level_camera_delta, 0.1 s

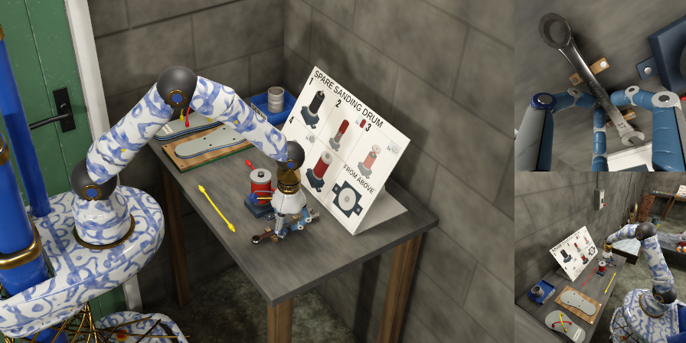R 80 1236 1239, 1 100 0, 48 0 88, 19, tips 0 -17 133, 21 12 133, -11 6 133. Base. Camera 1248, 0 64 77, 100 0 0

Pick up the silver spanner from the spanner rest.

R500500500500500500494t500504500i499500500m506498499 B500500500
